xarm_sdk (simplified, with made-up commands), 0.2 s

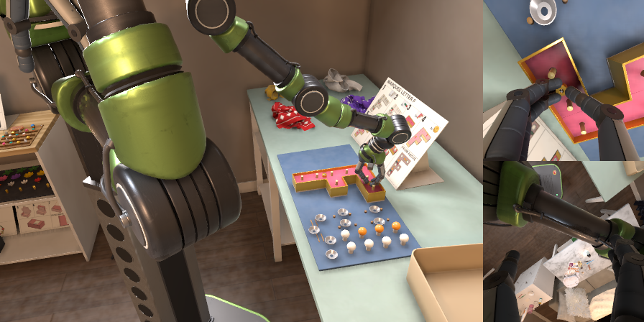R 233 -343 1600, 0 0 -100, 100 0 0, 126, tips 0 -75 146, 12 74 147, -12 74 147. L 467 535 858, 2 0 -100, -100 -4 -2, 4, tips 0 11 144, 12 -10 146, -12 -10 146. Base. Camera 624 -626 1736, -42 71 -56, 89 45 -9
right.set_servo_cartesian([233.5, -342.7, 1599.7, -179.8, 0.0, 90.0])
right.set_gripper_position(850)
right.move_thumb(0.0, -74.8, 145.6)
right.move_index(11.5, 73.6, 146.7)
right.move_middle(-11.5, 73.6, 146.7)
left.set_servo_cartesian([467.1, 535.5, 858.2, -178.7, -0.1, -87.7])
left.set_gripper_position(27)
left.move_thumb(0.0, 10.9, 143.7)
left.move_index(11.5, -10.5, 146.3)
left.move_middle(-11.5, -9.8, 145.9)
base.move(0.0, 0.0, 0.0)

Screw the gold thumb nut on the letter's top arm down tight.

right.set_servo_cartesian([234.0, -342.6, 1599.7, -179.8, 0.0, 90.0])
left.set_servo_cartesian([468.8, 536.4, 857.3, -178.6, 0.1, -110.3])
left.set_gripper_position(0)
left.move_thumb(0.0, -12.1, 131.7)
left.move_index(11.5, 10.4, 136.0)
left.move_middle(-11.5, 9.6, 136.5)
base.move(0.1, 0.0, 0.0)
